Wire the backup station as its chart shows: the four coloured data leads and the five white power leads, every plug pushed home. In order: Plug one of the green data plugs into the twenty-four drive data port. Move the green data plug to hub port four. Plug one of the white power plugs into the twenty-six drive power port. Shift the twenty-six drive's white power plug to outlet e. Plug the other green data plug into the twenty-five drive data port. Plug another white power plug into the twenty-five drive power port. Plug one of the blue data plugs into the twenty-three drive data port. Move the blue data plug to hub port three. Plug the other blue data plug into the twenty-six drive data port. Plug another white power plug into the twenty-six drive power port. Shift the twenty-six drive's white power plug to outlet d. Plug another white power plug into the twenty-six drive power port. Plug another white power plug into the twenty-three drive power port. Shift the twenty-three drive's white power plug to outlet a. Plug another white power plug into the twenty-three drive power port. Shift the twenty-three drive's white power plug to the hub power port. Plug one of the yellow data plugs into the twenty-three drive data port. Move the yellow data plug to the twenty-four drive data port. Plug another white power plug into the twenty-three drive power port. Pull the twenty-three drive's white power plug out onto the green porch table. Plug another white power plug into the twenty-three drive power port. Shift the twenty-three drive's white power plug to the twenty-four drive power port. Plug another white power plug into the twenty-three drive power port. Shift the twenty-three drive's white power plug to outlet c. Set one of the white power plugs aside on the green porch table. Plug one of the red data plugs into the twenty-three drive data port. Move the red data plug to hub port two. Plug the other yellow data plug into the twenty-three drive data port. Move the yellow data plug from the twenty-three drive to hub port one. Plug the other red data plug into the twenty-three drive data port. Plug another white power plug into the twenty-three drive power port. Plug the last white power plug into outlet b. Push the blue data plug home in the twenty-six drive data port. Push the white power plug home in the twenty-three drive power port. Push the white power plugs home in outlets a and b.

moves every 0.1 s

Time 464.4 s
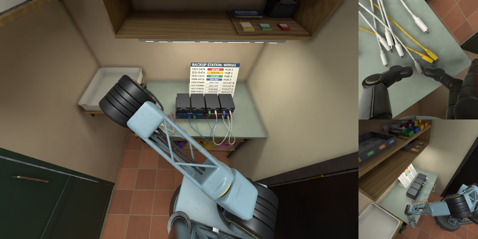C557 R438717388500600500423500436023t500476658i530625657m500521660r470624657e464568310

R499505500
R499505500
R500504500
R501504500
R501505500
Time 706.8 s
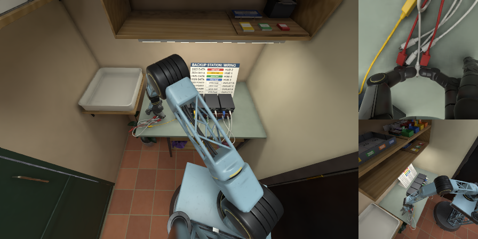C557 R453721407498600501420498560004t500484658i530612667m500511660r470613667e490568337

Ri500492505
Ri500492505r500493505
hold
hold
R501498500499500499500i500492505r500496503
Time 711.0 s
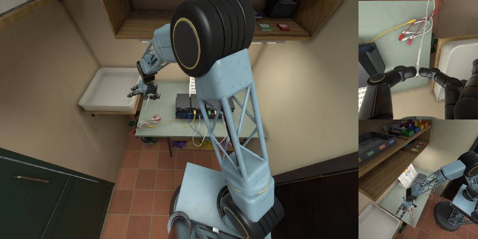C557 R445659403480596520403478508004t500484658i530626655m500511660r470621661e514526313

R494457494508487497500
R494457493507487495500
R495457494507487494500
R495459495506488493500
R494462495505489493500
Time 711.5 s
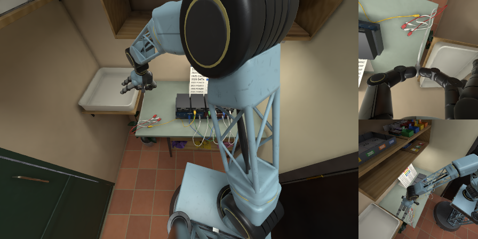C557 R443637400483594528402487483004t500484658i530626655m500511660r470621661e518518301

R495466496504490493500e499493483
R496471496504491493500
R496477497503493494500
R497482498502494496500
R499491500
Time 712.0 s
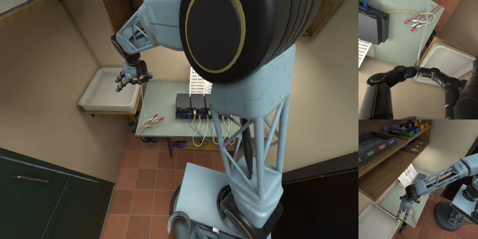C557 R440623398488594532405499468004t500484658i530626655m500511660r470621661e518515295

R500496500
hold
hold
R501500500
hold
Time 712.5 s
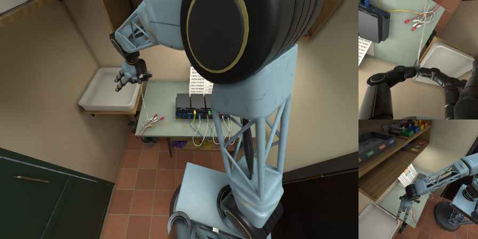C557 R440622398488594532406499467004t500484658i530626655m500511660r470621661e518515295

hold
R501494501500498501500
R502487501500497503500
R505479502500496506500
R505475502500495507500
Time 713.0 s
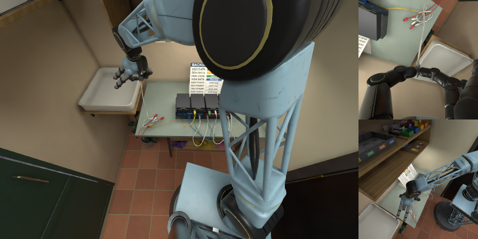C557 R441616399482593532407495463004t500484658i530626655m500511660r470621661e522513294

R507470505501494508500
R507467505502494508500
R508465505503495508500
R507465504504495508500
R506466504506495508500
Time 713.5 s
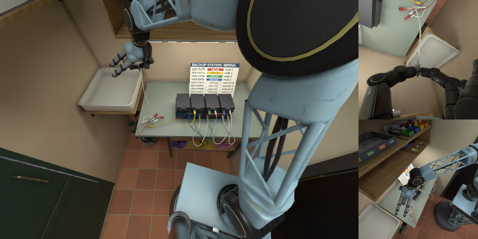C557 R444600402466588534413485453004t500484658i530626655m500511660r470621661e533509290

R506466504508495507500
R505466502511496506500
R502466500513496505500
R500468499515496503500
R500471499517496502500
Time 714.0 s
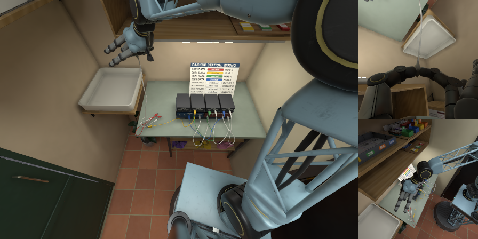C557 R445582403456576549418489444004t500484658i530626655m500511660r470621661e540504279

R500475500516497501500
R500478500513498500500
R500483500510498500500
R501486500508499500500
R502492500
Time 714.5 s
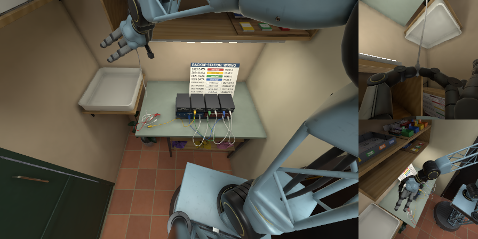C557 R445573403454565561420500440004t500484658i530626655m500511660r470621661e543502271

hold
hold
hold
hold
hold
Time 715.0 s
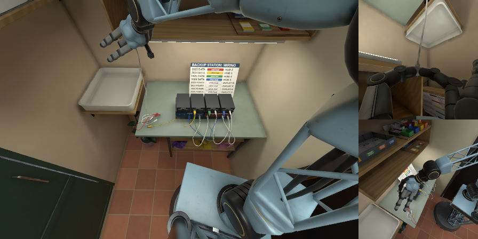C557 R445573403454564561420500440004t500484658i530626655m500511660r470621661e543502270

R500500500
hold
hold
hold
hold
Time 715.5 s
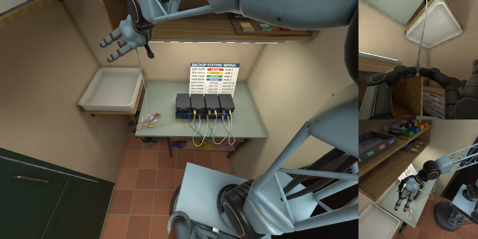C557 R445573403454564561420500440004t500484658i530626655m500511660r470621661e543502270

R501494501499499500500
R501488501497498501500
R502481501496497501500
R502478501495497501500
R503474500495497501500
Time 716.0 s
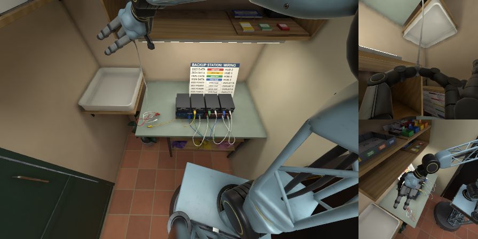C557 R446565403451567556422496437004t500484658i530626655m500511660r470621661e545502271

R504471501495497502500
R507470499496497502500
R511472498
R516477496499499501500
R522483494500499501500
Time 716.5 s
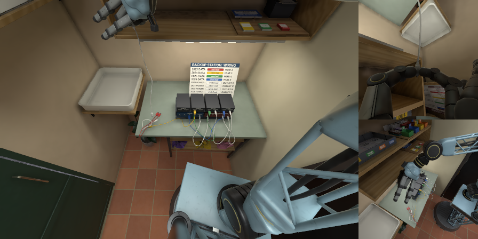C557 R451552402448569551425491435004t500484658i530626655m500511660r470621661e547501269

R526491493502500501500
R528498492504501501500
R527503490505502501500
R527504491506503501500
R524504492506503500500
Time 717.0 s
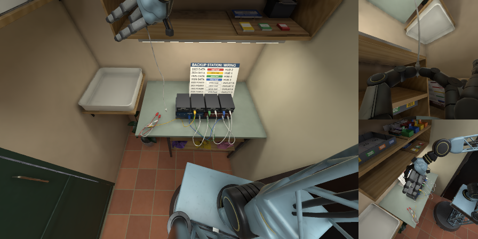C557 R465551398448563558423495436004t500484658i530626655m500511660r470621661e551499257

R521504493506503500500
R517504494505503500500
R514503495505502500500
R511501496503502499500
R508500497502501499500
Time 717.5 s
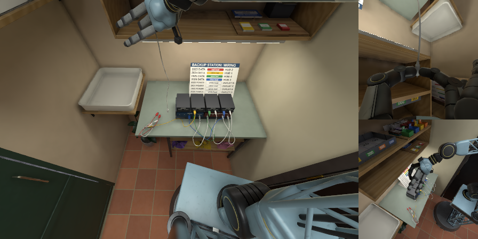C557 R472552396450558565421500439004t500484658i530626655m500511660r470621661e553499247

R504500498501501500500
hold
hold
hold
R500500500
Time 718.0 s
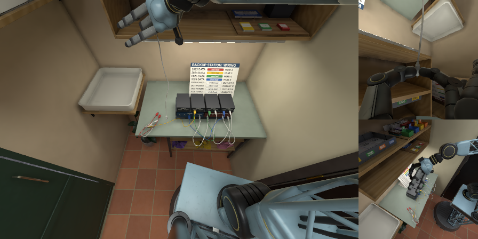C557 R473553395451557565420500440004t500484658i530626655m500511660r470621661e554499246

hold
hold
hold
hold
hold
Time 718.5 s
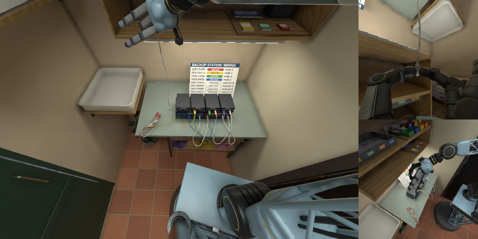C557 R473553395451557565420500440004t500484658i530626655m500511660r470621661e554499246

hold
hold
hold
hold
hold
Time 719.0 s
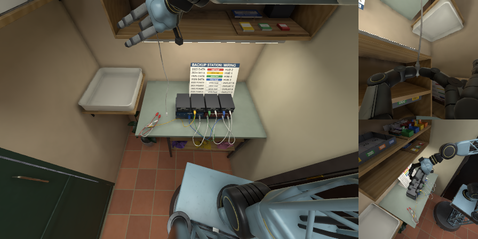C557 R473553395451557565420500440004t500484658i530626655m500511660r470621661e554499246

hold
hold
hold
hold
hold
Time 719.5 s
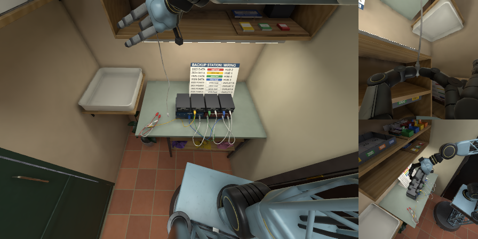C557 R473553395451557565420500440004t500484658i530626655m500511660r470621661e554499246

hold
hold
hold
hold
hold
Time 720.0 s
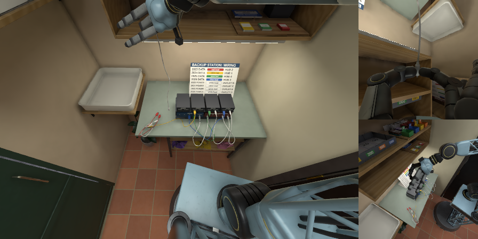C557 R473553395451557565420500440004t500484658i530626655m500511660r470621661e554499246

hold
hold
hold
hold
hold
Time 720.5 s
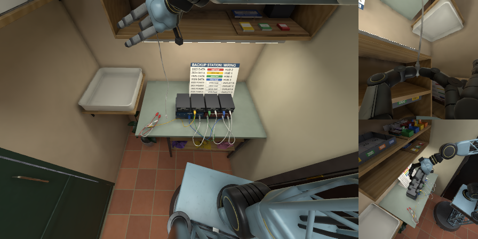C557 R473553395451557565420500440004t500484658i530626655m500511660r470621661e554499246

hold
hold
hold
hold
hold
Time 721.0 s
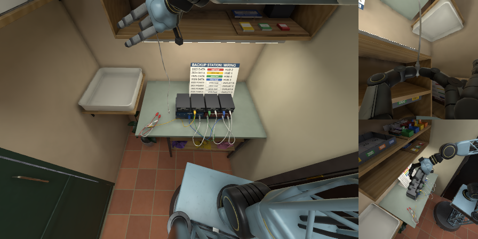C557 R473553395451557565420500440004t500484658i530626655m500511660r470621661e554499246

hold
hold
hold
hold
hold
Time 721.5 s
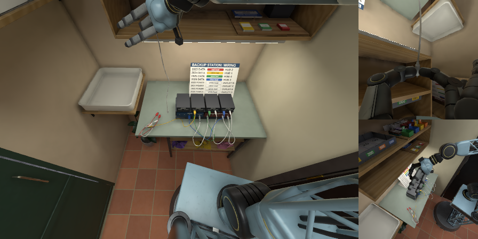C557 R473553395451557565420500440004t500484658i530626655m500511660r470621661e554499246

hold
hold
hold
hold
hold
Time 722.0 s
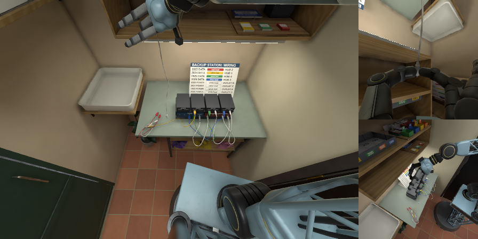C557 R473553395451557565420500440004t500484658i530626655m500511660r470621661e554499246

hold
hold
hold
hold
hold
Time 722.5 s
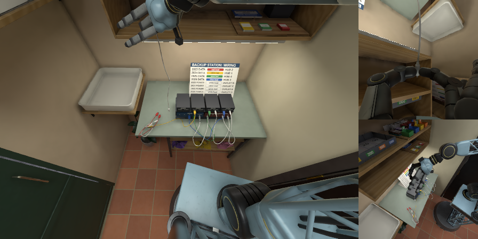C557 R473553395451557565420500440004t500484658i530626655m500511660r470621661e554499246

hold
hold
hold
hold
hold
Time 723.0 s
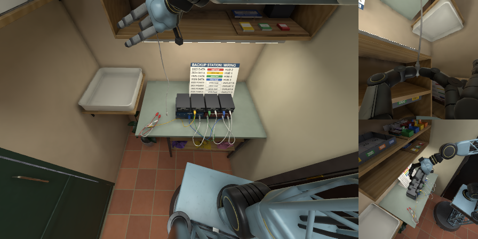C557 R473553395451557565420500440004t500484658i530626655m500511660r470621661e554499246

hold
hold
hold
hold
hold
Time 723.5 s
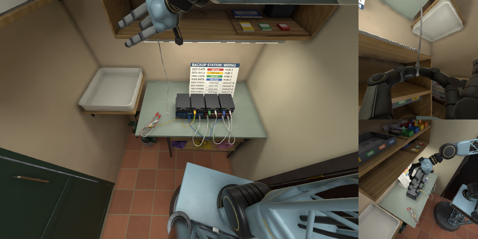C557 R473553395451557565420500440004t500484658i530626655m500511660r470621661e554499246

R499506500500499500500
R498513500499498501500
R497520500498498501500
R497524499498498501500
R496528498498498501500
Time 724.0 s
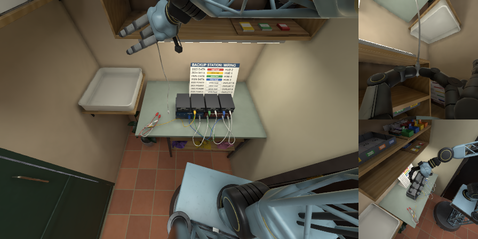C557 R472561395448558563422498437004t500484658i530626655m500511660r470621661e554499248

R496531498498498501500
R496534499497498501500
R496535499497499500500
R496534499
R496534499499500499500
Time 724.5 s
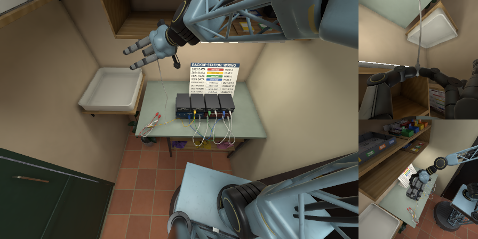C557 R469579395447560559423495436004t500484658i530626655m500511660r470621661e552499254

R496534499499500498500
R496534500499501498500
R496533500500501497500
R498534500500502497500
R499532500500502497500
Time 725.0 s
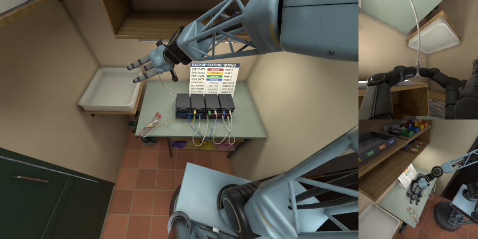C557 R468596395451563560422498438004t500484658i530626655m500511660r470621661e550500262

R501531498500502497500
R507528493498502497500
R514527487496501497500
R520530481493501497500
R524535478490501496500
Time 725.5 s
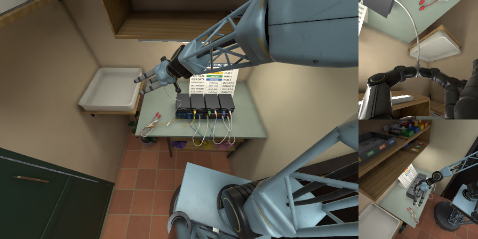C557 R474612389456569557420498440004t500484658i530626655m500511660r470621661e549500265

R525539478489501495500
R524541480489502495500
R524543482488503495500
R523543484488504495500
R523544486488505495500e489504518
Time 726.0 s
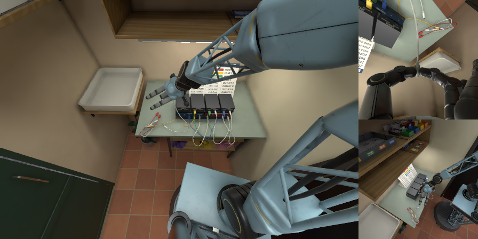C557 R485631380463581545418494443003t500484658i530626655m500511660r470621661e548501269

R522545488489506495500
R520546490489507495500
R521547493488508495500
R522546496488510495500
R522546499488511495500
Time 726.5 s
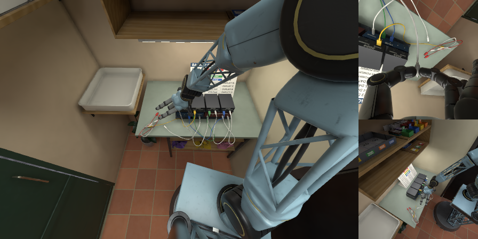C557 R497657375476592530409490459003t500484658i530626655m500511660r470621661e541505283

R521546502489513495500
R522546506489514495500
R522546508489515496500e472523540
R521545511489516497500e473527542
R519543514489516498500e476529542
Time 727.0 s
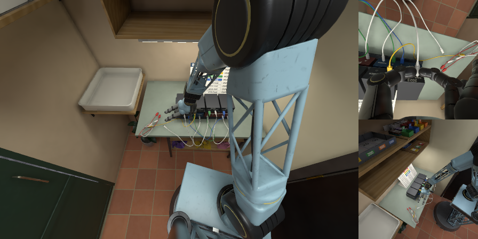C557 R508681379488598515402490486003t500484658i530626655m500511660r470621661e528516303

R516539517491515498500e480530540
R511532519493512499500
R506525520495509499500
R502517520497505500500
R500512516
